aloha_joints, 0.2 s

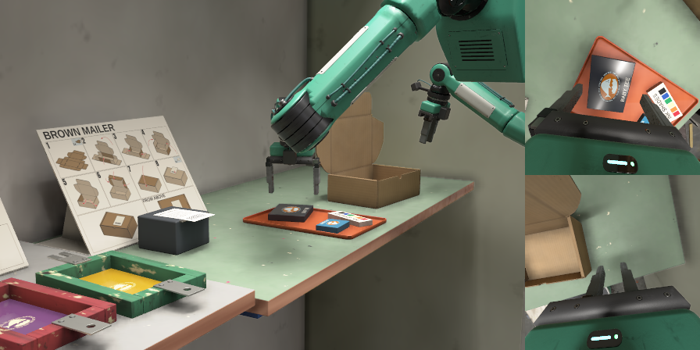R joints 9 17 -4 117 18 -107 -1, 533 -302 164, 26 3 -96, 21 -98 2, 30. L joints 19 44 -39 106 48 -86 -13, 505 265 77, 5 -9 -99, -78 -62 1, 110. Torso joints 798. Base. Camera -835 1398 418, 78 -60 -17, -61 -79 0
[0.337, 0.760, -0.682, 1.849, 0.831, -1.496, -0.221, 1.00, 0.159, 0.291, -0.070, 2.035, 0.319, -1.874, -0.010, 0.27, 0.798, 0.000, 0.000, 0.000]

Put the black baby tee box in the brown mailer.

[0.330, 0.758, -0.686, 1.831, 0.824, -1.477, -0.231, 1.00, 0.159, 0.291, -0.070, 2.035, 0.319, -1.874, -0.009, 0.27, 0.798, 0.000, 0.000, 0.000]
